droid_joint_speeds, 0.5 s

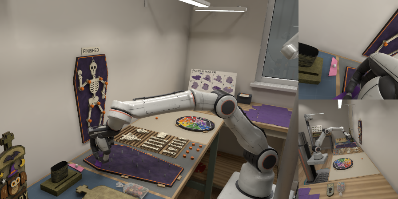R joints -50 37 61 -61 84 54, 619 476 76, 0 0 -100, 94 -34 0, 0, tips 24 52 154, 26 80 156, 9 64 89, -15 61 79, -31 60 72. Torso joints 306. Base. Camera -73 1176 641, 52 -81 -28, -83 -56 5

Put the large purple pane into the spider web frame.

[0.25, -0.67, 0.96, 0.11, -0.44, 0.19, 1.00, 0.000, 0.000, 0.000, 0.000, 0.000, 0.000, 0.000, 0.000, 0.000, 0.000, 0.000, 0.000, 0.000, 0.000, 0.000, 0.000, 0.000, 0.000, 0.000]
